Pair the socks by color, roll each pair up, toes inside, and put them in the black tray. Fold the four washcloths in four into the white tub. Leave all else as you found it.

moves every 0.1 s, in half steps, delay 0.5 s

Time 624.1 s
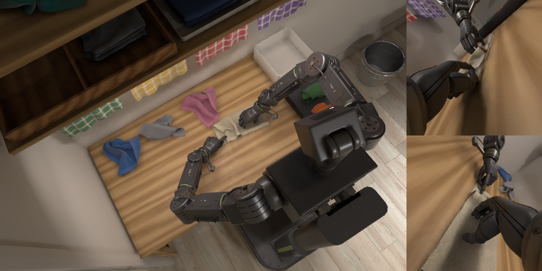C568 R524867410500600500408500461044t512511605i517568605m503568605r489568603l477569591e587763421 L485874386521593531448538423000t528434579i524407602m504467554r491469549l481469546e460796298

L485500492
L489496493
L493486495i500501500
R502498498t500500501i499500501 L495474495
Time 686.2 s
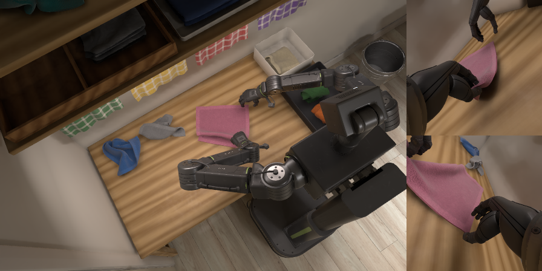C568 R523859432495600500400495504042t512512605i518567605m503567606r489567602l477569592e621801430 L513857384496600508541509409003t515467602i518451605m503451604r490456602l476454591e466780325

R502512500
R502512498
R502512498
hold
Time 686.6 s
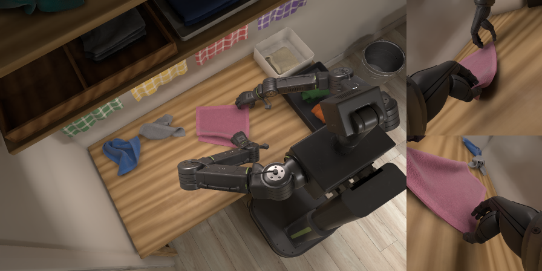C568 R519865433493600500400493501042t512512605i518567605m503567606r489567602l477569592e617803428 L513857383496600508541509409003t515467602i518451605m503451604r490456602l476454591e466780325

hold
Rm501500500
Rt500503500i500497500m501497500r500497500l500497500
Rt500505500i500495500m500494500r500495500l500495500
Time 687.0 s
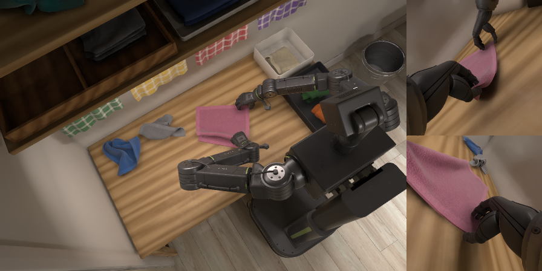C568 R519868433493600500400493501042t512512605i518567605m503567606r489567602l477569592e616804427 L513857383496600508541509409003t515467602i518451605m503451604r490456602l476454591e466780325

Rr500495500l500495500
Ri500496500
Rt500501500i500499500m500499500r500498500l500497500
Rt501513498i500494499m500496499r500494500l500494500
Rt502525493i500488497m500492497
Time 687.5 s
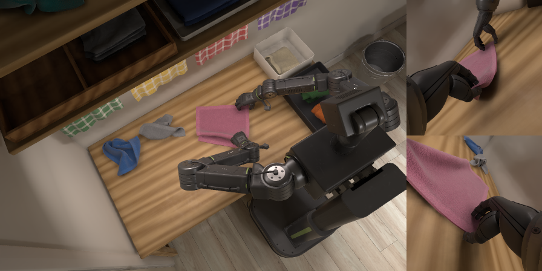C568 R519868433493600500400493501041t512512605i518566605m503566606r489566602l477568592e616804427 L513857383496600508541509409003t515467602i518451605m503451604r490456602l476454591e466780325

Rt503528491i500486496m501491497r500495500l500495500
Rt501513496i500491498m500494499r500495500l500495500
Rt500505499i500494499m500495500r500495500l500495500
Rt501515494i499488497m500492499l501496500
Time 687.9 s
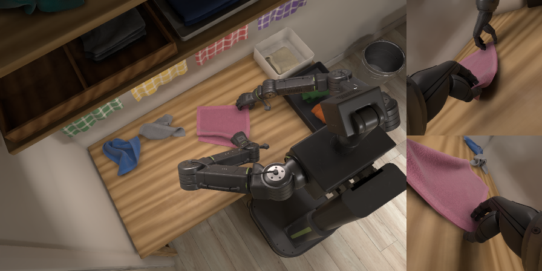C568 R519868433493600500400493501035t512514605i518561605m503561605r489561602l476562592e616804427 L513857383496600508541509409003t515467602i518451605m503450604r490456602l476454591e466780325

Rt501517493i499487496m501491498r500497500l501496500
Rt501518491i499485495m501491497r500497500l500497500
Rt501518490i500484494m500492497r500496500l500496500
Rt501519490i500483494m500492497r500496500
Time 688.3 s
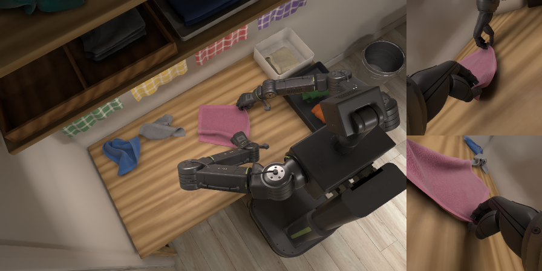C568 R519869433493600500400493501006t515535600i518552603m503554603r489554602l476556592e616804427 L513857384496600508541509409003t515467602i518451605m503450604r490456602l476454591e466780325

Rm500492497l500497500
Rt501520490i499483494r500498500
Rt501521489i498482493m501492497r500498500l500498500
Rm501491497l500498500
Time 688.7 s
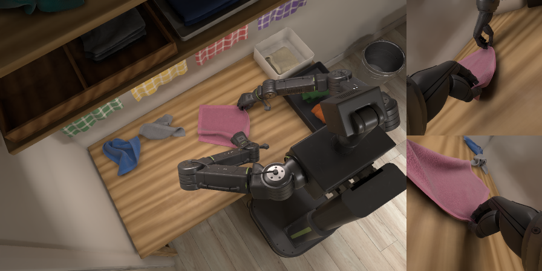C568 R519869432493600500400493501002t515536601i517552604m504549604r489549603l477550592e616804427 L513857383496600508541509409003t515467602i518451605m503450604r490456602l476454591e466780325

Rt501522488i499481492r500498499
hold
Ri499480492m500492497r500498500l500499500
Rt500522488i493482493
R504500499i492484494l500499500
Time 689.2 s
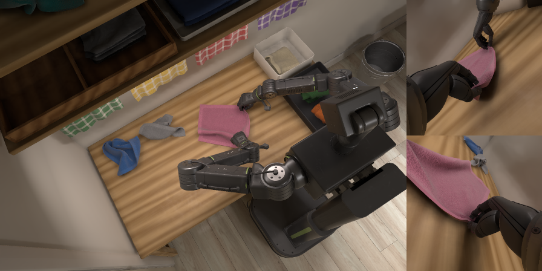C568 R519868433493600500400493501001t516536601i518551605m503548604r489545603l477547592e616804427 L513857383496600508541509409003t515467602i518451605m503450604r490456602l476454591e466780325

R508494499500504500500t502523488i493483493m500492497r500499500l500498500 L500496502
R514484500500508500500t502523487i495481492m501491496r500498500 L498492504500498500500
R520474500500512500500t502524487i494481492l501498500 L497486506498496500500
R524466499500514500500i497479491m501490496 L495482505498494500500
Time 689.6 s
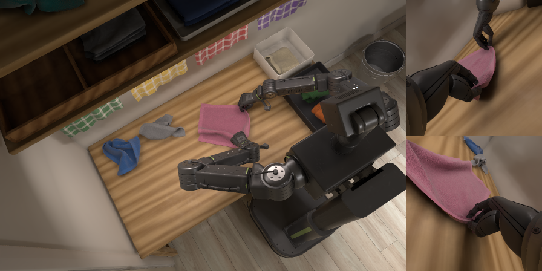C568 R519868433493600500400493501000t516537601i525549605m504546604r489544602l477545592e616804427 L513857383496600508541509409003t515467602i518451605m503450604r490456602l476454591e466780325

R526460499500514500500i500477490e531492508 L495482505498494500500
R526462499500514500500t502524486r500499500l500499500e529492508 L495482507500494500500
R523464497500514500500i498477490e527492507 L495484507m500503499
R520470498500512500500m501490495r500499500l500499500 L497486506500496500500
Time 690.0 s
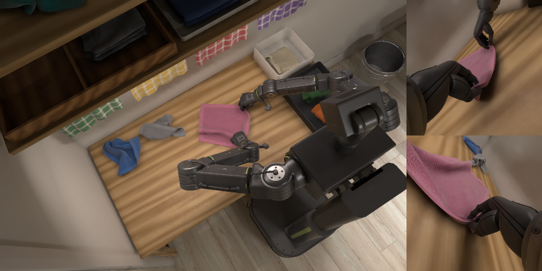C568 R520867432493600500400493503000t514537602i519550606m503545605r489542602l476543592e617804427 L513857384496600508541509409003t515467602i518451605m503450604r490456602l476454591e466779325

R516474498500510500500 L498488504498496500500
R512482499 L498490502l500501500
R508490497500504500500r500499500 L500494502500498500500
R504496499
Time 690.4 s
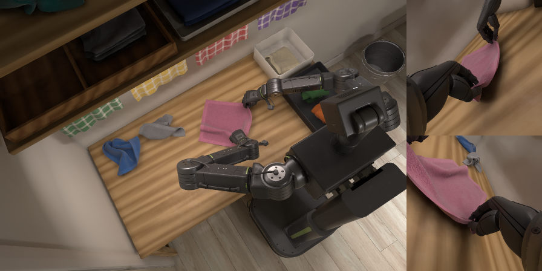C568 R524861433493600501401493511000t514538602i517551606m503545606r489541602l477542592e623803429 L511854385496600507544508411003t515467602i518451605m503450604r490456602l476454591e466778325

R502498498
hold
hold
hold
